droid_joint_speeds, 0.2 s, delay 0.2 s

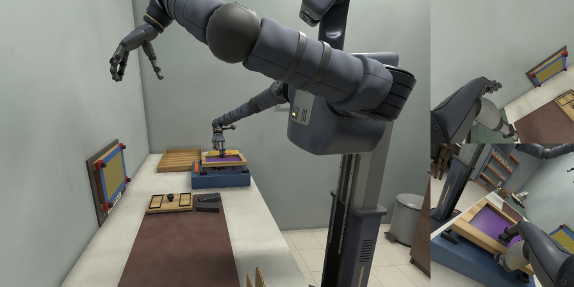R joints 19 72 -41 42 135 -100 -133, 318 -568 121, 2 30 -95, 4 95 30, 17, tips 15 30 124, 24 61 126, 6 62 126, -10 43 56, -22 41 51. L joints 109 9 -72 70 68 -97 57, 611 -11 569, 0 0 -100, -100 0 0, 96, tips 15 12 123, 21 -106 124, 4 -106 125, -13 -107 122, -28 -104 102. Torso joints 816. Camera 448 675 556, -7 -96 -28, -100 8 -3

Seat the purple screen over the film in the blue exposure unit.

[0.02, -0.01, 0.00, -0.02, -0.02, -0.01, 0.00, 0.98, 0.000, 0.000, 0.000, 0.000, 0.000, 0.000, 0.000, 0.000, 0.000, 0.000, 0.000, 0.000, 0.000, 0.000, 0.000, 0.00, -0.01, 0.00, -0.02, 0.00, 0.01, -0.01, 0.00, 0.000, 0.000, 0.000, 0.000, 0.000, 0.000, 0.000, 0.000, 0.000, 0.000, 0.000, 0.000, 0.000, 0.000, 0.000, 0.000]
